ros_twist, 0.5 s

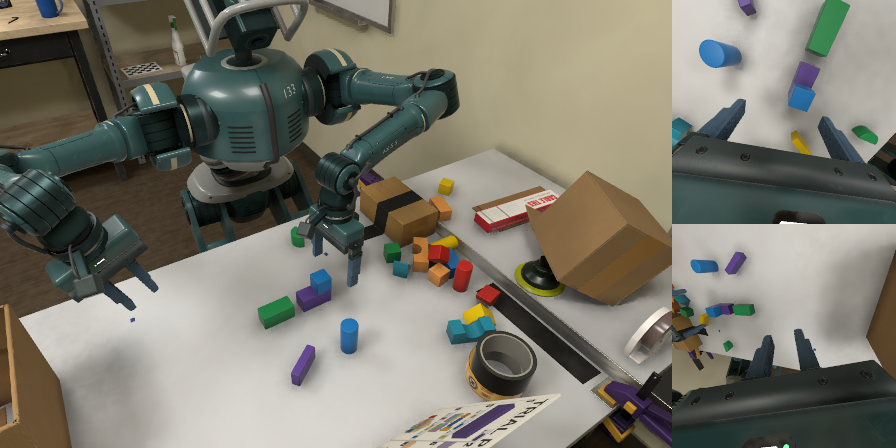R 448 -362 238, -5 31 -95, 16 -94 -31, 29. L 433 -12 110, 2 -5 -100, -99 -12 -2, 102. Base. Camera 999 -353 744, -67 41 -63, 52 85 0

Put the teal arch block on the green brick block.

right_twist: {linear: {x: 0.000, y: 0.000, z: 0.000}, angular: {x: 0.00, y: 0.00, z: 0.00}}
right_gripper: {position: 0.029}
left_twist: {linear: {x: 0.203, y: 0.188, z: 0.009}, angular: {x: -0.18, y: -0.13, z: 1.05}}
left_gripper: {position: 0.102}
cmd_vel: {linear: {x: 0.000, y: 0.000}, angular: {z: 0.000}}
